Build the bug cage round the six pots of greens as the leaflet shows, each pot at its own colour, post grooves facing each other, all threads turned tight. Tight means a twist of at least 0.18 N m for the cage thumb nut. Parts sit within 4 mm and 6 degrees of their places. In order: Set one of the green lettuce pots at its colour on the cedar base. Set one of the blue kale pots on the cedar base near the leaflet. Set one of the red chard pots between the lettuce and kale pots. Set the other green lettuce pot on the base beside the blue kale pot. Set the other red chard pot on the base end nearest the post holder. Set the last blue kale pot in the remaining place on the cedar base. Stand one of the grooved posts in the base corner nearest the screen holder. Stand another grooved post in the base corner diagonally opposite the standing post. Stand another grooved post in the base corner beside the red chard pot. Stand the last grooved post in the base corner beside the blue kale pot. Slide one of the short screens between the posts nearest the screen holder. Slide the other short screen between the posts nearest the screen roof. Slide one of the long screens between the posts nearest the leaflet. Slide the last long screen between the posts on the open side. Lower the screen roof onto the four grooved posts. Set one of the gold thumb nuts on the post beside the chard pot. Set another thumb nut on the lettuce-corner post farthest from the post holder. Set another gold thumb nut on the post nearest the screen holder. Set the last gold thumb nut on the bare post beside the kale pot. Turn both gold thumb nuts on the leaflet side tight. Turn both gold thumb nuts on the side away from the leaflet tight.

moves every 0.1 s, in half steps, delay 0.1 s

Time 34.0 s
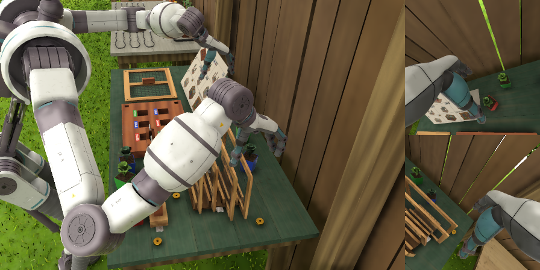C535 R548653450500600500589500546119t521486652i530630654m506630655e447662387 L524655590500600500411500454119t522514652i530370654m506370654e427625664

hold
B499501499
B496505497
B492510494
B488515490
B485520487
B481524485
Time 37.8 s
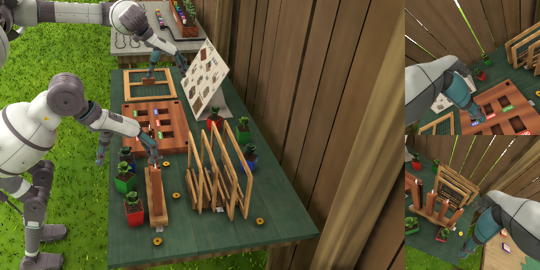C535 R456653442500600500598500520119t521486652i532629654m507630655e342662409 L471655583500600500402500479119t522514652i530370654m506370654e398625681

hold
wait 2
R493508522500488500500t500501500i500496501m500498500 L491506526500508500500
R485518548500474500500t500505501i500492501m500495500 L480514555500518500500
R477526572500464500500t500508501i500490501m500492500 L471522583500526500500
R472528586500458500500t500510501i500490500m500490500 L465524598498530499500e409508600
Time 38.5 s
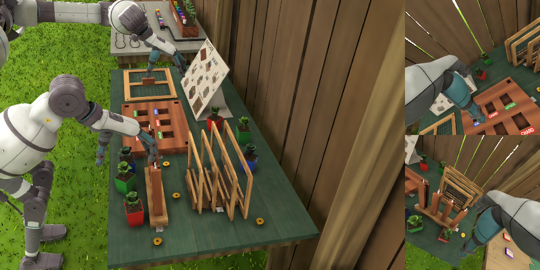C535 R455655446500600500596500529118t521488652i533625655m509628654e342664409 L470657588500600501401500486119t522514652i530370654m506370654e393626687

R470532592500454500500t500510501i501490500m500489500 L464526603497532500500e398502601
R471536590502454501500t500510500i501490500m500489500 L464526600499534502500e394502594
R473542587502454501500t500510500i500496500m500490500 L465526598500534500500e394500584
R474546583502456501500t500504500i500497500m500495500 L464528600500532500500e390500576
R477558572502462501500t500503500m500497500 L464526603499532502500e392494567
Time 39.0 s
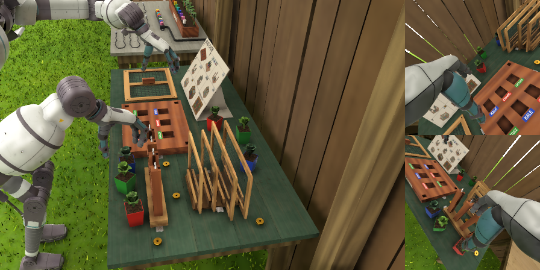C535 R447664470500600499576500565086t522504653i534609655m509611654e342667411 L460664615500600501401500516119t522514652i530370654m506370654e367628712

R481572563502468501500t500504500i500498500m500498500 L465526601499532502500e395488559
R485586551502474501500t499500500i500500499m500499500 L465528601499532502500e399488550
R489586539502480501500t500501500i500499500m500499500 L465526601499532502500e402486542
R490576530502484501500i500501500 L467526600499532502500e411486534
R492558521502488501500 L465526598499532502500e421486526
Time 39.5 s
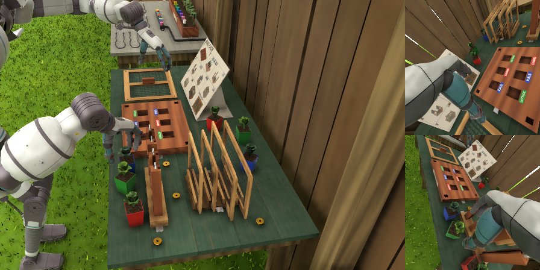C535 R442684486500600499554501584081t521507653i534608654m509608654e340674415 L450671642500600501411500545119t522514652i530370654m506370654e339625727

R495532511500494500500 L464528600500532500500e427488521
L465528601500534500500e435490517
L465526601499534502500e446490513
L467526600500532503500
L465528598502532501500
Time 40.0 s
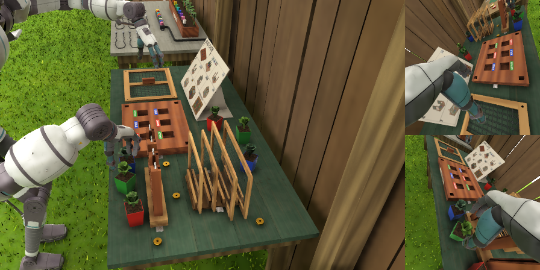C535 R441692489500600500549500587080t521508653i534609655m509608655e338677417 L440678669501600500429501571119t522514652i530370654m506370654e320622732

L465528598502532501500
L464528600502534501500
L466526597502532501500
L472524581500528503500
L479518562500522503500e503498500
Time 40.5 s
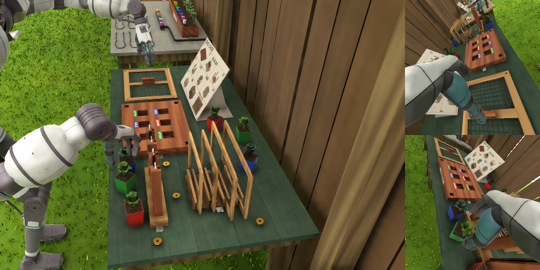C535 R441692489500600500549500587080t521508653i534609655m509608655e338677417 L431686696501600500454501589119t522514652i530370654m506370654e312622733

L488512533
hold
L498502499
hold
R502504501
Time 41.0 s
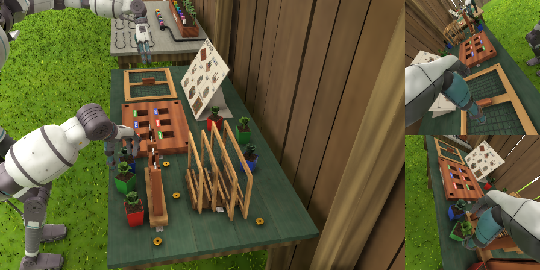C535 R441692489500600500549500587080t521508653i534609655m509608655e338677417 L427688705500600500463500593119t522514652i530370654m506370654e312621733

R499522504
R498544506500498500500
R498560506
R499568504501498498500
R499572504e475530521
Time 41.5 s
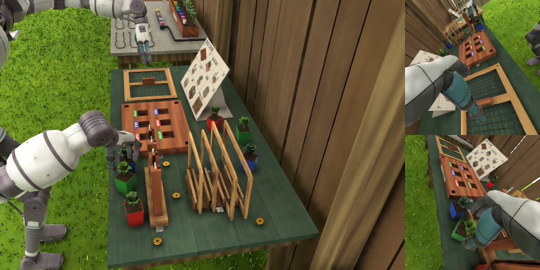C535 R441700490500600500548500587080t521508653i534609655m509608655e336679419 L427688705500600500462500593119t522514652i530370654m506370654e312621733

R499568502e477528521
R500554500500500500500
R500538500
R500518500
hold
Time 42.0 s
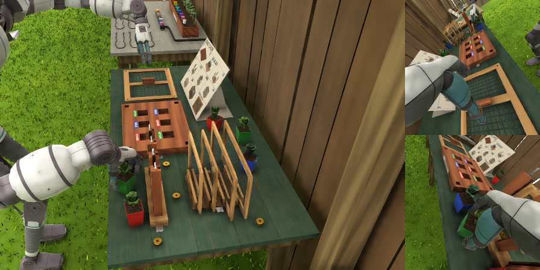C535 R441716491500600500548500588080t521508653i534609655m509608655e331685423 L428688705500600500462500593119t522514652i530370654m506370654e312621733

hold
Rt500501500i500499500m500498500
Rt500504500i500495500m500495500
hold
Rt500504500i500495500m500495500
Rt500504500i500495500m500495500
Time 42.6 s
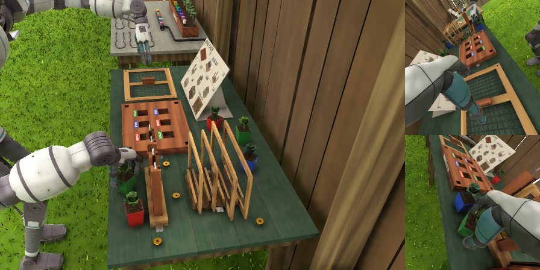C535 R441717491500600500548500588073t522511653i534605655m509604655e331685423 L428688705500600500462500593119t522514652i530370654m506370654e312621733

Ri500495500m500495500
Rt500504500i500495500m500495500
Rt500504500i500495500m500495500
Rt500504500i500495500m500495500
Rt500504500i500495500m500495500
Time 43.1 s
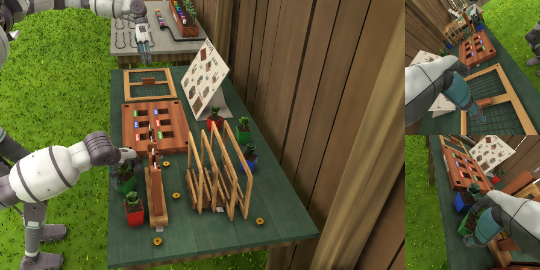C535 R441717491500600500548500588061t522516653i534597655m509597655e331685423 L428688705500600500462500593119t522514652i530370654m506370654e312621733

Rt500504500i500495500m500495500
Rt500504500i500495500m500495500
Rt500504500i500495500m500495500
Rt500502500i500499500m500499500
Rt500506499i500499499m500499499
Rt500510498i499497499m500497498
Ri499496499
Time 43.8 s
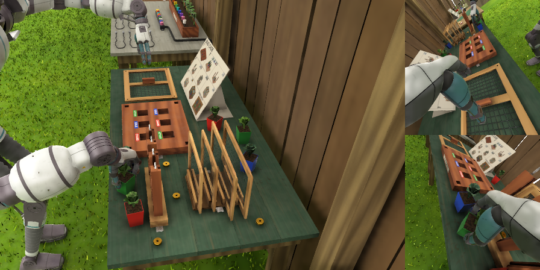C535 R441717491500600500548500588051t522520654i534591655m509591655e331685423 L427688705500600500462500593119t522514652i530370654m506370654e312621733

Rt500510499i499494500m500494499
Ri500494499
hold
Rt501510499
R500498500
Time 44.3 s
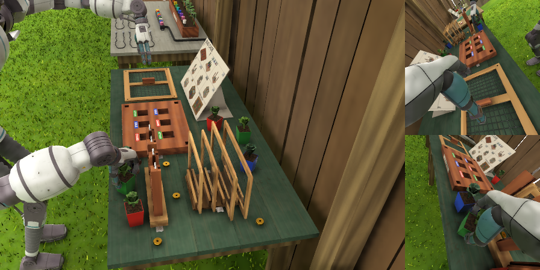C535 R441717491500600500548500588049t521521653i534590654m509590655e331685423 L427688705500600500462500593119t522514652i530370654m506370654e312621733

R500488500
R500476500
R500460500
R502446501
R502424504e527480487
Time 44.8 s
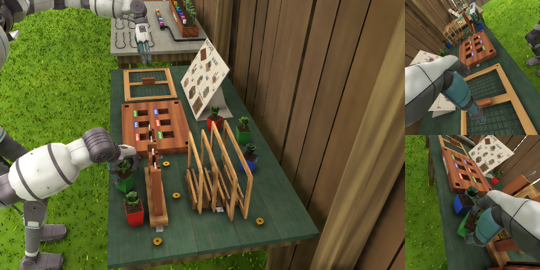C535 R441712491500600500548500588049t521521653i534590654m509590655e332683422 L428688705500600500462500593119t522514652i530370654m506370654e312621733

R503404510500502500500e538476486
R507394520500508500500e549472487
R512400534499510502500e562472491
R521412553499516502500
R529428568502522501500
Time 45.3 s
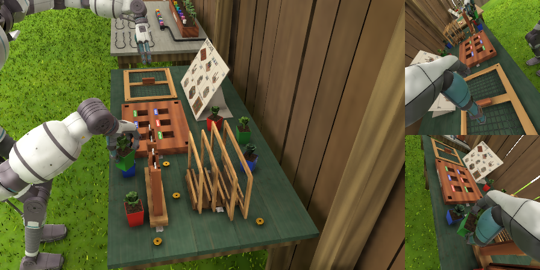C535 R442687495500600500552500585049t521521653i534590654m509590655e344677418 L427688705500600500462500593119t522514652i530370654m506370654e312621733

R535458585502526501500e584504532
R537486594500528500500e582524550
R541508600501530498500e576538566
R541522600501530498500e565546577
R538536597501530498500e555550585
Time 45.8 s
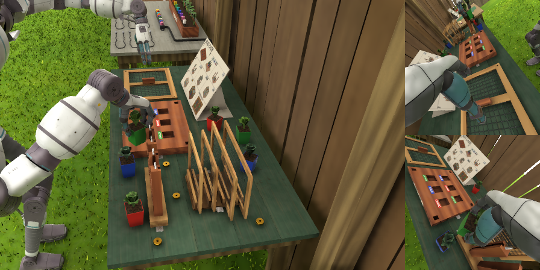C535 R452678518499600500571501570049t521521653i534590654m509590655e366678428 L428688705500600500462500593119t522514652i530370654m506370654e312621733

R536544596501530498500e545552588
R537550594501528498500e539552593
R539548593501528498500
R536550593501528498500
R536552593498528499500
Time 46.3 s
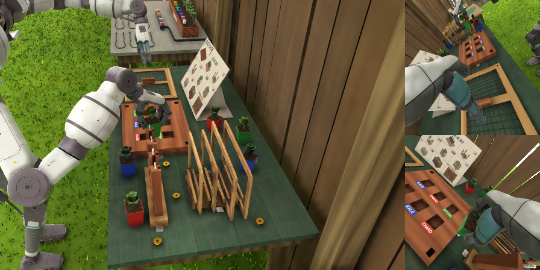C535 R463689544499600500588501548049t522521653i534590654m509590655e380691452 L428688705500600500462500593119t522514652i530370654m506370654e312621733

R536552593498528499500
R535550590500528497500
R529548576500522497500
R521542555500516500500
R510526530500508500500
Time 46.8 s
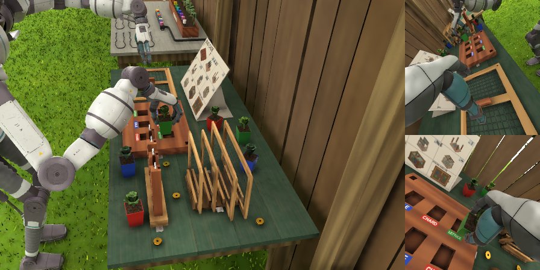C535 R472701568500600500597500524049t522521653i534590654m509590655e386700478 L428688705500600500462500593119t522514652i530370654m506370654e312621733

R503510510
R500502500501500498500
R498500499
R498502499
R501512498498500496500
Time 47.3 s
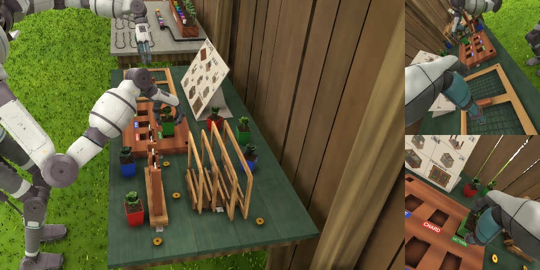C535 R474704571500600500598500521049t522521653i534590654m509590655e386701482 L428688705500600500462500593119t522514652i530370654m506370654e312621733

R504526498496500495500
R504530498
R501528498t502511499i499496500
R500528500
R500526500
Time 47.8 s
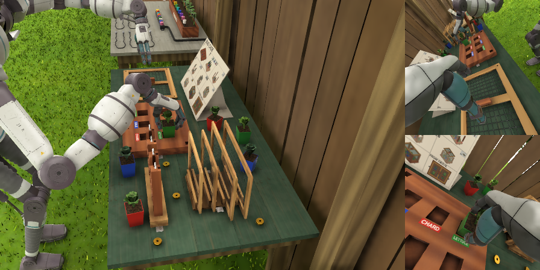C535 R474710571502600499598498521049t522521653i534590654m509590655e384702481 L428688705500600500462500593119t522514652i530370654m506370654e312621733

R500516500
hold
hold
hold
Rt500505499i500498499m500498499
Rt500501500i500501500m500500501
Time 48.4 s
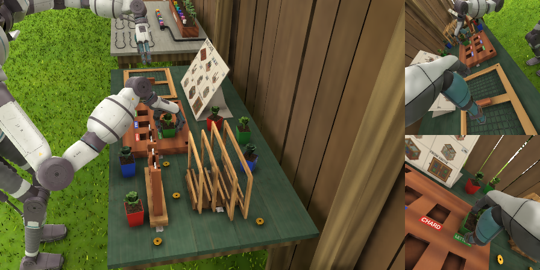C535 R474713571502600499598498521049t523521653i533590655m509590655e382703481 L427688705500600500462500593119t522514652i530370654m506370654e312621733

R500506500t500499500m500501500
hold
Rt500499500i500501500m500501499
Rt500499500m500502500
Rt500495500i500505500m500505500
Rt500493500i500509500m500510500
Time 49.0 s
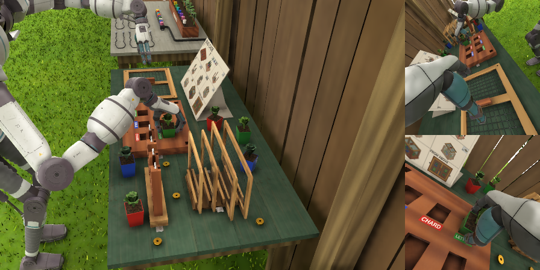C535 R474714571502600499598498521053t522519653i533592655m509592654e382703481 L428688705500600500462500593119t522514652i530370654m506370654e312621733

Rt499495500m500508500
Rt499499500
hold
hold
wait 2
R500470500
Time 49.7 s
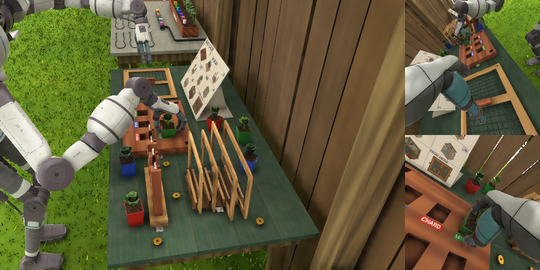C535 R474714571502600499598498521067t522514653i534601655m509601655e382703481 L427688705500600500462500593119t522514652i530370654m506370654e312621733

R500436500t500499500i500501500m500502500
R502408501t500496500i500505500m500505500
R503398500t500494500i500507500m500507500e553468512
R521398488
R543408475
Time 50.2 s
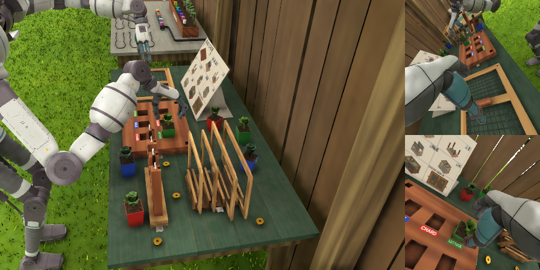C535 R475693571503600499598497521076t521510653i534607655m509607655e390699483 L427688705500600500462500593119t522514652i530370654m506370654e312621733

R567430462
R586452454t500499500
R594464450
R593464447
R593466447
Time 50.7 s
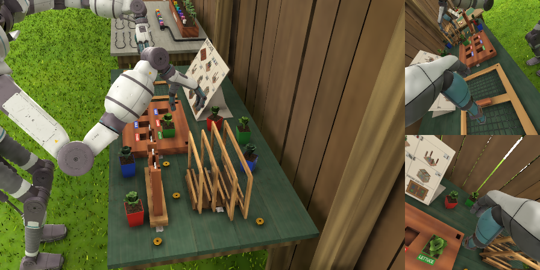C535 R496678559501600499598499521080t521508653i534608655m509608655e404687483 L428688705500600500462500593119t522514652i530370654m506370654e312621733

R593466447
R594468450497508500500
R597470449494520501500
R598480451492532501500
R598492451488542503500
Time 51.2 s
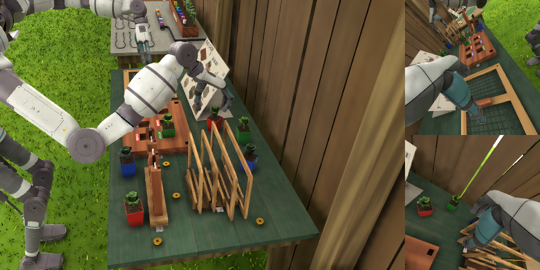C535 R521669545499600496599501511080t521508653i534608655m509608655e415674484 L427688705500600500462500593119t522514652i530370654m506370654e312621733

R599500449483548503500
R599506449482550501500
R594524453483548500500
R587546459484542498500
R569574466485532497500
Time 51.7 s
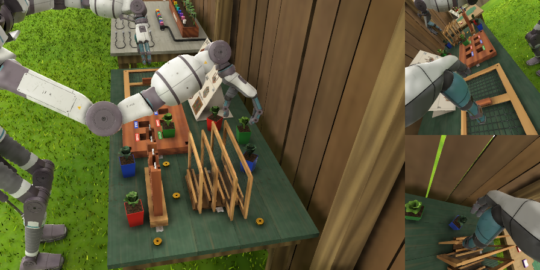C535 R547672531490598485595504468080t521508653i534608655m509608655e429656497 L427688705500600500462500593119t522514652i530370654m506370654e312621733

R552592473488524496500e512480538
R533590482491516496500
R521568488494512495500
R511540495
R504516498
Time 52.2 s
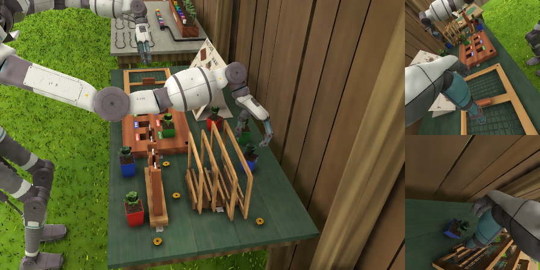C535 R558691525488597479587501451080t521508653i534608655m509608655e433649509 L428688705500600500462500593119t522514652i530370654m506370654e312621733

hold
hold
R502522501
R504546501
R504564501
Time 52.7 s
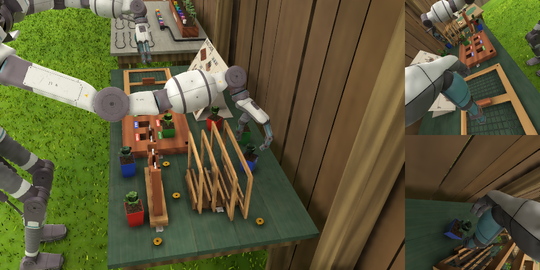C535 R558695525489597479587499451080t521508653i534608655m509608655e433650509 L427688705500600500462500593119t522514652i530370654m506370654e312621733

R504566501500498500500
R500568500
R498562499
R500550500
R502536501
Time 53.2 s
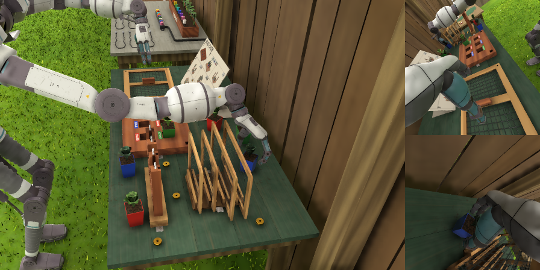C535 R559713525488597479588500452080t521508653i534608655m509608655e431653513 L428688705500600500462500593119t522514652i530370654m506370654e312621734

R500518500
R498506499
hold
Rt500502500i500499500m500498500
Rt500505500i500496500m500495500
Rm500495500
